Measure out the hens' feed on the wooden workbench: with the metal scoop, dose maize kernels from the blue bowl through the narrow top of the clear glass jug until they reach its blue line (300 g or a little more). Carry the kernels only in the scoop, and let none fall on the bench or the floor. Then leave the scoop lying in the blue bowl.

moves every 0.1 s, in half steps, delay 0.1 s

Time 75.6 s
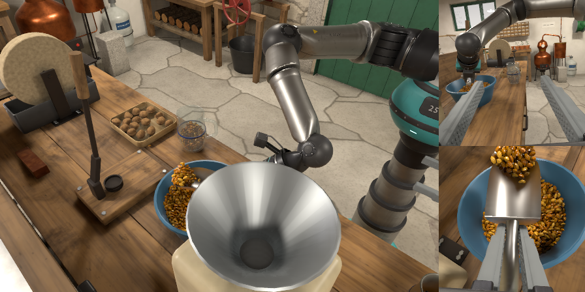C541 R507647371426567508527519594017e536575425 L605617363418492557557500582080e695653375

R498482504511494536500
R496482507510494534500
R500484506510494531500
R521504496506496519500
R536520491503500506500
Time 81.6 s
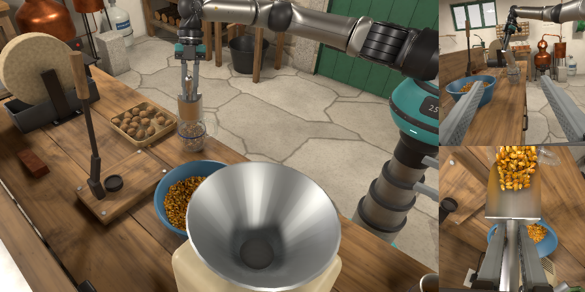C541 R479619435495590457600506501017e545579485 L605617363418492557557500582080e695652375

R494490520479506498500
R494492520479508498500
R495490521479508498500
R495490524479508498500
R495490524477508499500
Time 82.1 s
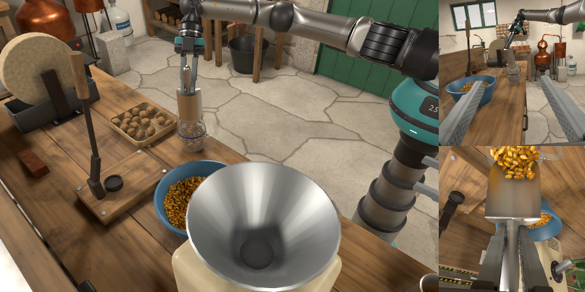C541 R477617440494581441600503494017e547581488 L605617363418492557557500582080e695652375

R496490525477508499500
R498490527476508501500
R499492528475510499500
R500494530473510500500
R499494531473510500500
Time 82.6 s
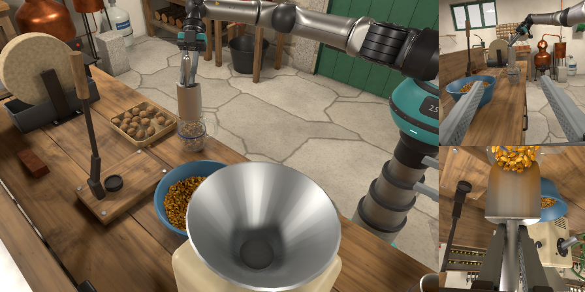C541 R476614447489565425599500485017e550584493 L605617363418492557557500582080e695652375

R502494531470508500500
R503496533469510502500
R503498535469510502500e518522513
R506498536469510502500
R505500531470508503500
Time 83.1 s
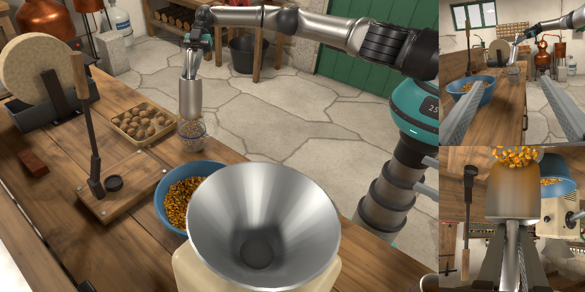C541 R476613457480538410597494476017e556589498 L605618363418492557557500582080e695653375

R505502528474506505500
R504500519481504504500
R502500511487504501500
hold
hold
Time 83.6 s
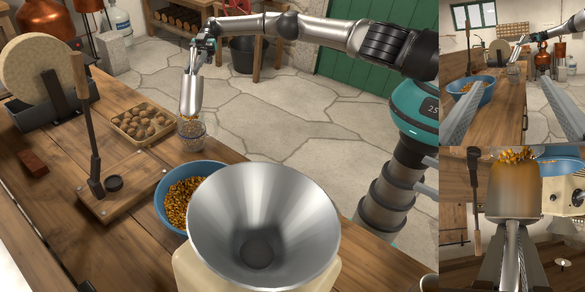C541 R477613463474521406596492472017e557592499 L605617363418492557557500582080e695653375

R500500500
hold
R500498500499500501500
hold
hold
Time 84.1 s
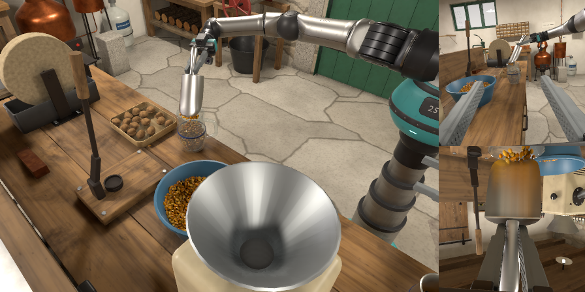C541 R477613463474520406596492472017e557592499 L605617363418492557557500582080e695653375

hold
hold
R500494497504500499500
R500486494509498497500
R499474490513498496500
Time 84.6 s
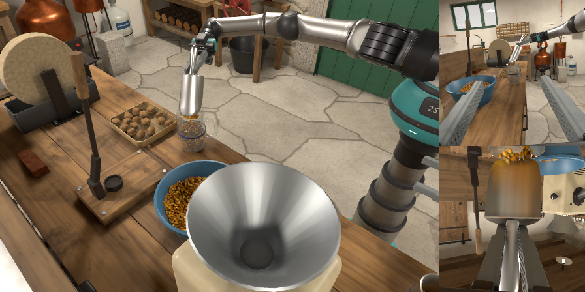C541 R477612463474521406596492472017e557592499 L605617363418492557557500582080e695653375

R496462484516498496500
R496458481520498495500
R496460479521496496500
R500466467519496496500
R505474452514494498500
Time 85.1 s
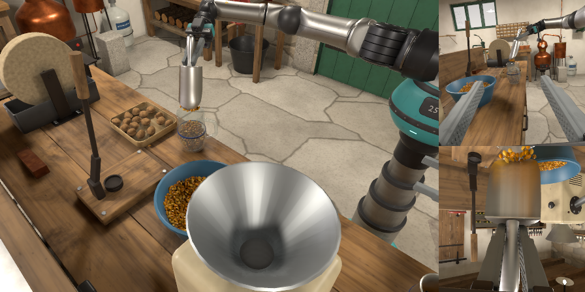C541 R476603458477538410596493473017e556587499 L605617363418492557557500582080e695653375

R512486431510490499500
R516496411506486500500
R519502400503486500500
R521504396501486501500
R522504395501484501500
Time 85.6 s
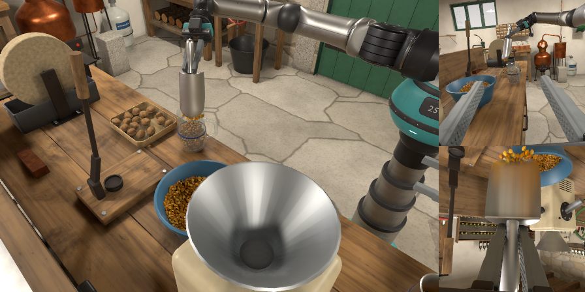C541 R480601438487547413598494482017e555585497 L605617363418492557557500582080e695653375

R522504395503484500500
R522504395503484500500
R523504396501486501500
R523504396503486500500
R521504396503484500500e468486448
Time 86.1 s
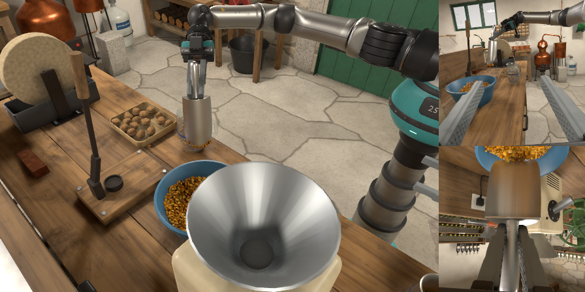C541 R487603406501549413600495498017e546583488 L605617363418492557557500582080e695653375

R521504396501484501500e467480441
R522508397501486501500
R522520409501488501500
R521538426503488500500
R519560444500490500500
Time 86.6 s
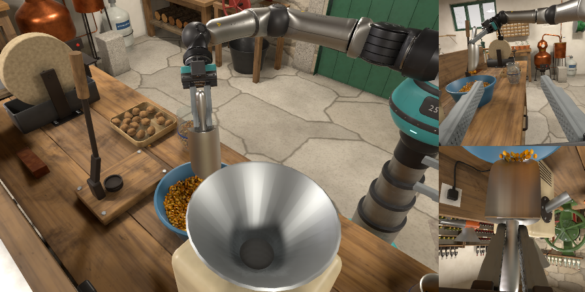C541 R493606380512550414599495511017e539579475 L605617363418492557557500582080e695652375

R517576460497492500500
R515582469497492500500
R512580475500492500500
R506572489500494500500
R497560506
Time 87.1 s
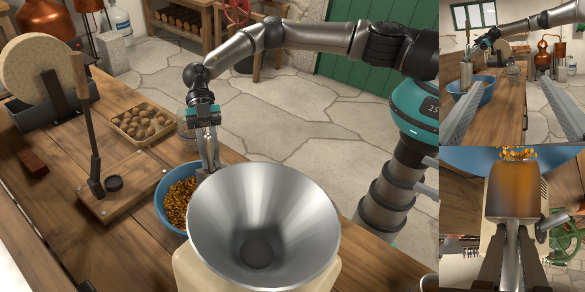C541 R499628369520549415598495520017e536587465 L605617363418492557557500582080e695652375

R492548521500498500500
R488540531501498501500
R485528536510498505500
R484518539518496508500
R489512532525492509500
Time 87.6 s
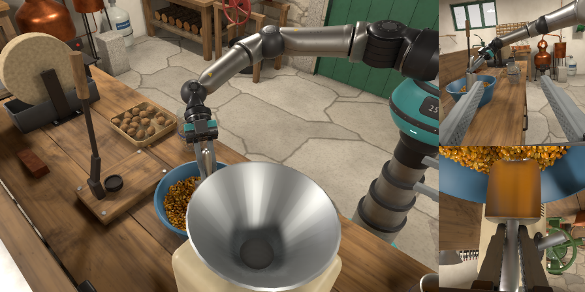C541 R496639375521553418597496522017e536589464 L605617363418492557557500582080e695652375

R491508522529488511500
R494508514531488512500
R497508508531486515500
R499508499531486518500
R503510489532486520500
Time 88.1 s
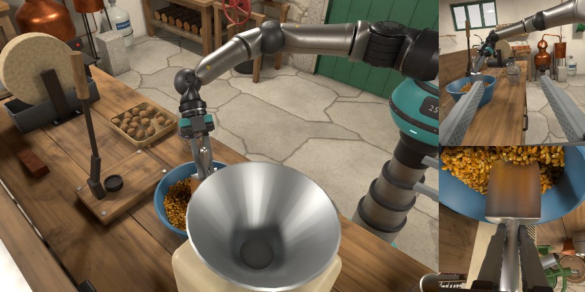C541 R494641380522572434595501532017e534585460 L605617363418492557557500582080e695652375

R508510485532484520500
R508510485530484521500
R508512485528486521500e498472463
R509514483528486521500
R510514485526484522500
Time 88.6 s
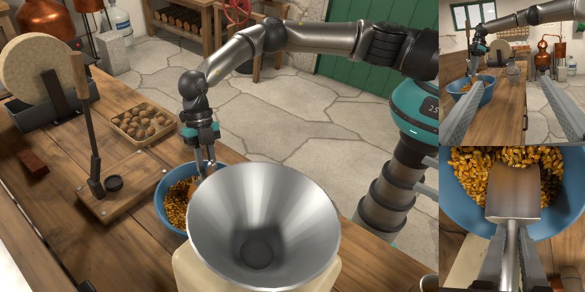C541 R496644376514590460588507547017e533578449 L605617363418492557557500582080e695653375

R512516486526484525500
R512516489526484525500
R512518489525484524500
R510518490523484525500
R510516493522484526500
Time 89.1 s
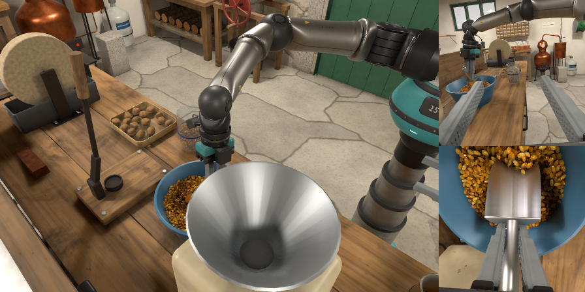C541 R500649372498599484578512562017e534573440 L605617363418492557557500582080e695653375

R510510493522482526500
R509506495520482525500e505492476
R509504497519482526500e503498486
R508504500517482527500e502502487
R508502500517482527500
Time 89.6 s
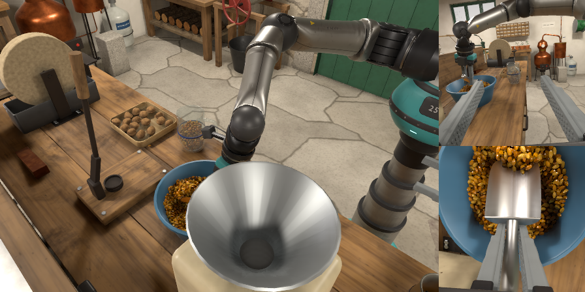C541 R502652371475597500562516576017e535571433 L605617363418492557557500582080e695653375

R509496497517484527500e503500483
R510490499516486529500e502506485
R511488498515486530500e503502486
R510488499515486530500e503504483
R508486500515486530500e502510485
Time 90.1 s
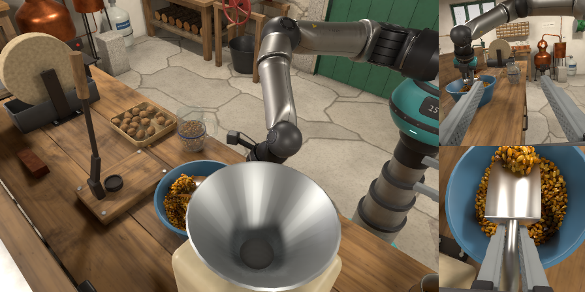C541 R505650371446584508543519588017e536572428 L605617363418492557557500582080e695653375

R507486502513488532500e502514485
R507484502513492534500e504520477
R507484502513492534500e505516476
R506484503512492533500
R503482506510494534500
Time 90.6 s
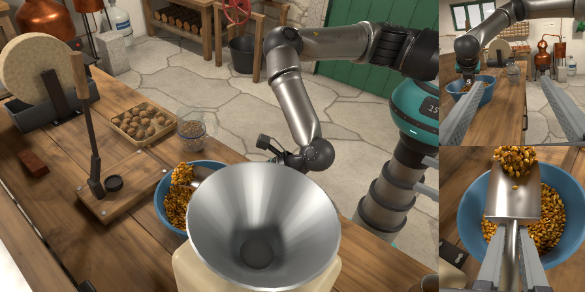C541 R507647371424564510528519594017e537575423 L605617363418492557557500582080e695653375

R501482507511494536500
R497482506513494534500
R498484504510494531500
R521502496505496520500
R539518491
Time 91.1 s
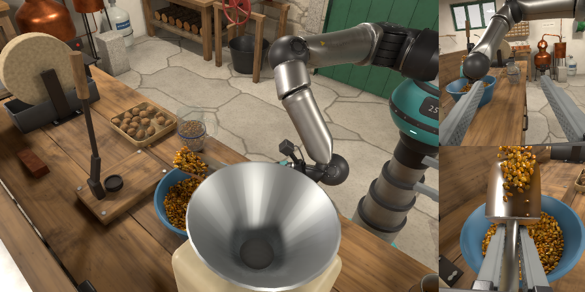C541 R507642372407536509516517597017e540578416 L605617363418492557557500582080e695653375

R504500499
R466480510
R488496505e498490504
R536522491
R540520487
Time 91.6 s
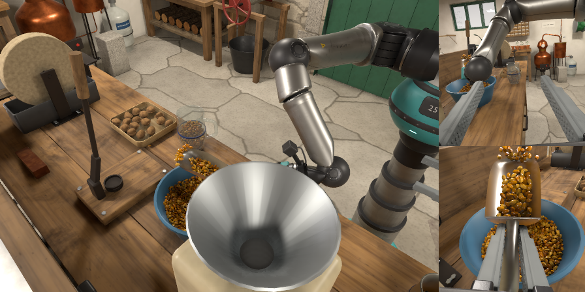C541 R508643373406534509515517597017e540579414 L605617364418493557557500582080e695653375

hold
hold
hold
hold
hold
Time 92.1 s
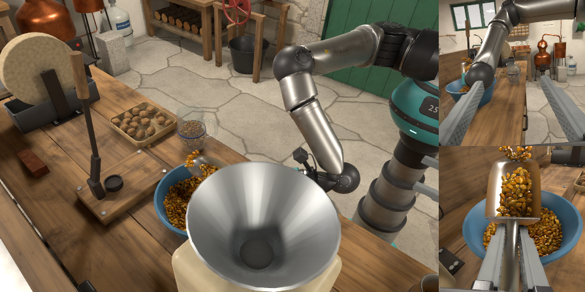C541 R513645371406534509515517597017e542581411 L605617363418492557557500582080e695652375

hold
R501498499500500500500
R501498499499500496500
R500496500497502491500
R499492499496502484500
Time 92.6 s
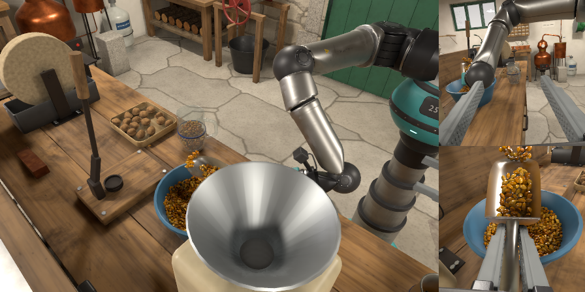C541 R513645371407536509516517597017e541580412 L605617363418492557557500582080e695652375

R499490496494502476500
R497488497491504470500
R494486500490506469500
R491484511491508470500
R489486524492512474500
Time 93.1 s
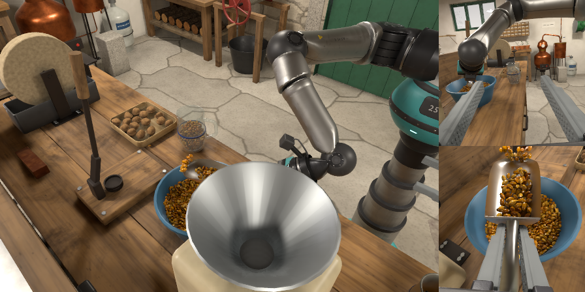C541 R512642371418557509523519595017e538575420 L605617363418492557557500582080e695652375

R486488543494520481500
R485490563496526490500
R483490579499530496500e493492545
R480492590501534499500e494492546
R475492594501536499500
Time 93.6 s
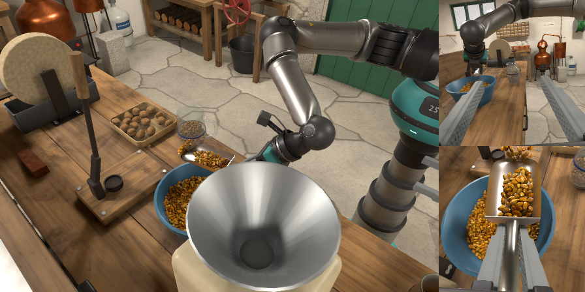C541 R508639384431569521545518587017e535572434 L605617363418492557557500582080e695653375

R474492595501536499500
R473492597501534499500
R471492595500534500500
R470492585497534497500
R471492568495532494500
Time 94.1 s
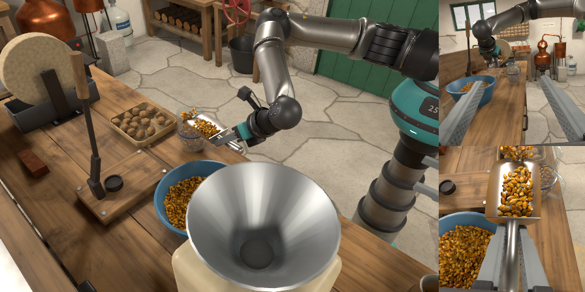C541 R500637410443570543572517567017e534573450 L605617363418492557557500582080e695653375

R473490542489526491500
R474486519482522489500
R476482506478520488500
R477482499475518488500e504486510
R477482499472516488500e504488513
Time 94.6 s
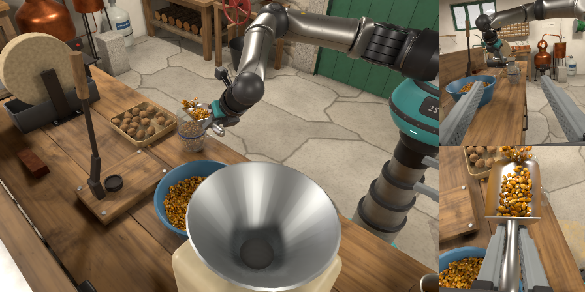C541 R492633421464583543589516543017e535572459 L605617363418492557557500582080e695653375

R479480501472514488500
R481480506471514489500
R483480511471512489500
R483480514468510489500
R484482518468510489500
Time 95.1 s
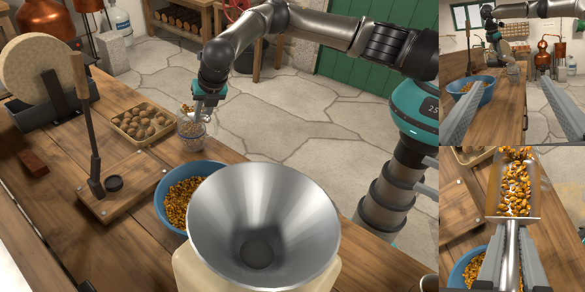C541 R486628422480596522596514526017e537573467 L605617363418492557557500582080e695653375

R485484519469510490500
R487484521471510492500
R487484521471508492500
R488486522471508492500
R489488521472508493500
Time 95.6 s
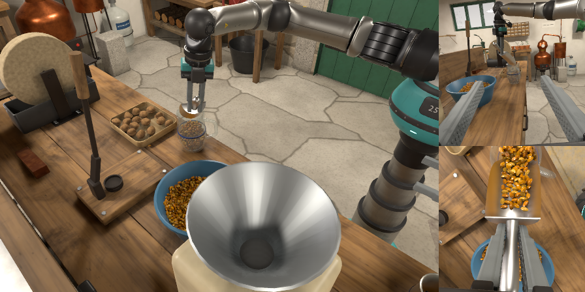C541 R482624427489599496598511514017e540575474 L605617363418492557557500582080e695653375

R491488519473506495500
R491488519475506496500
R491490519477508496500
R492490518479508495500
R494490517479506495500
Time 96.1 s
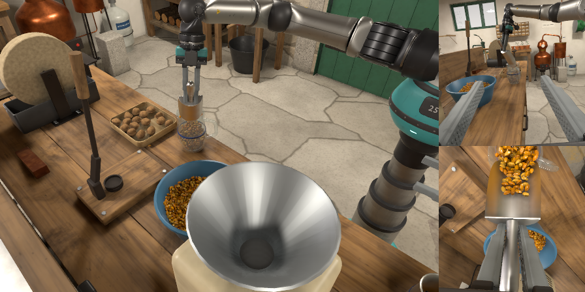C541 R479620433494595469600508503017e543578482 L605617363418492557557500582080e695653375

R494492520479506498500
R494492520479506498500
R494490520479508498500
R495490518480508496500
R496492520479508498500
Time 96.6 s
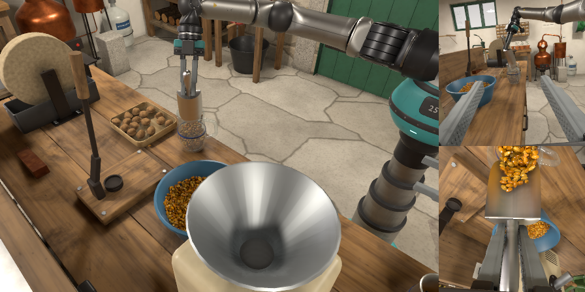C541 R477618438494587451600504496017e545580486 L605617363418492557557500582080e695653375

R496492523479508498500
R496490525477508499500
R496490525477508499500
R496490525476508501500
R498492527475508499500
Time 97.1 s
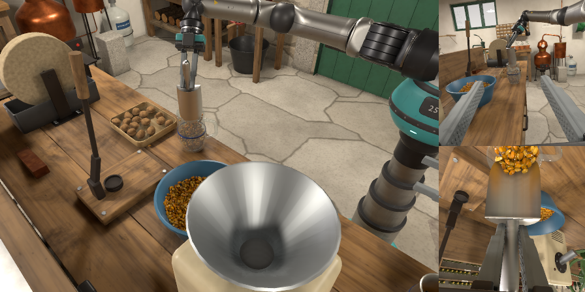C541 R476615444491576435599501488017e548582490 L605617363418492557557500582080e695653375

R500494530475510499500
R500494530473510500500
R502494531472510502500
R502496534469510502500
R504498534467510503500
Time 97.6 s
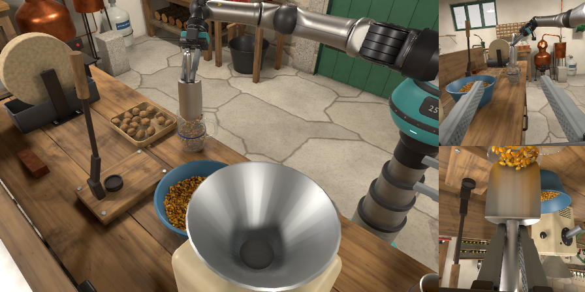C541 R476613452485557419598497479017e553586495 L605617363418492557557500582080e695653375

R504500534469510505500
R505500531470508503500
R503500527474506502500
R504500519483504502500
R504500510489502502500
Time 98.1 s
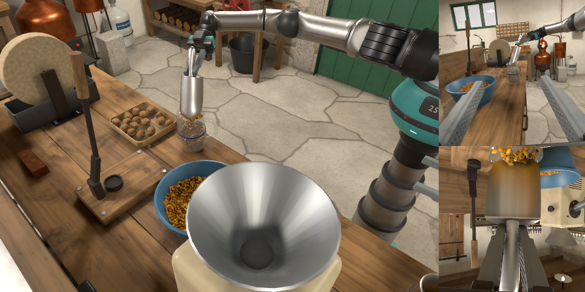C541 R477613461476531408596492473017e556590499 L605617363418492557557500582080e695653375

R503502506493502501500
hold
hold
hold
hold
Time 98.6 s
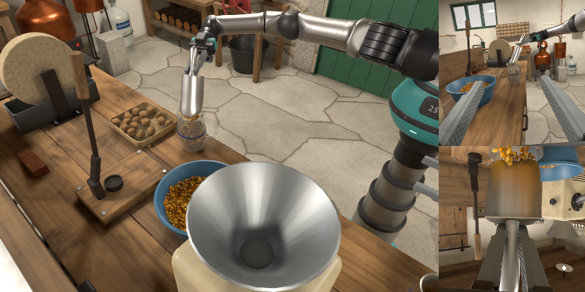C541 R477614463475525407596492472017e557591499 L605617363418492557557500582080e695653375

hold
hold
hold
hold
R500492497501500499500
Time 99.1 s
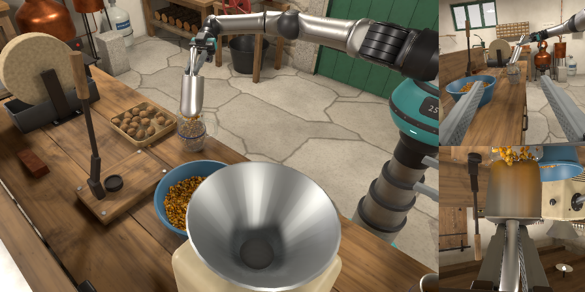C541 R477614463475526407596492472017e557591499 L605617363418492557557500582080e695653375

R499484493506498497500
R498472489511498498500
R496462484514498498500
R496458484516498499500
R496460481514498498500
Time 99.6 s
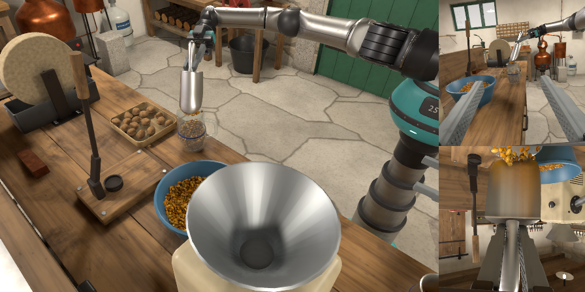C541 R477608460476534409596492472017e557588499 L605617363418492557557500582080e695653375

R498464469514496498500
R500472453513494499500
R502484429507492499500
R506496410504488499500
R506502398503486500500
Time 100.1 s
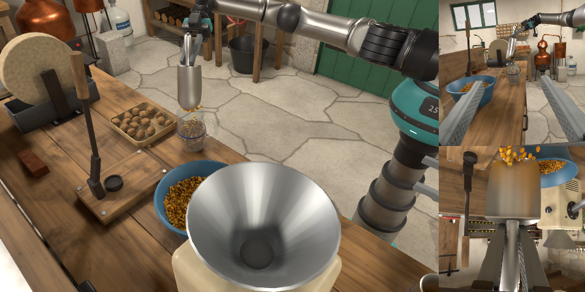C541 R477600446482545413597494477017e554585497 L605617363418492557557500582080e695653375

R506504396501486501500
R508504394501486501500
R508504394503488500500
R508504394503488500500
R508504394501486501500
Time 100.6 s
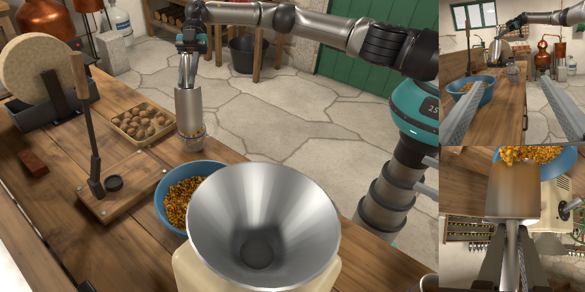C541 R479602417494548412599495490017e547582488 L605617363418492557557500582080e695653375

R508504394503486500500e466482446 Le499500501
R508504394504488502500e467478441
R508500394503488503500
R509508396503486500500
R508518405500488500500
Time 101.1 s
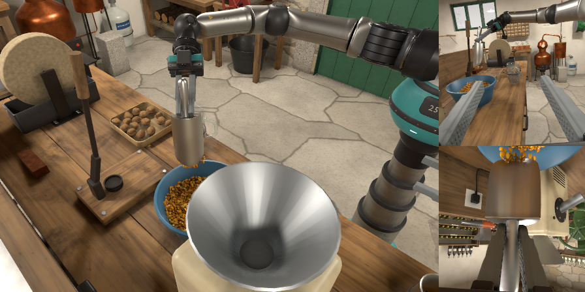C541 R482604387505550414600495503017e537578470 L605617363418492557557500582080e695653375

R507532417501490501500
R508552438500490500500
R507572452500490500500
R504582463499492501500
R504580469497492500500
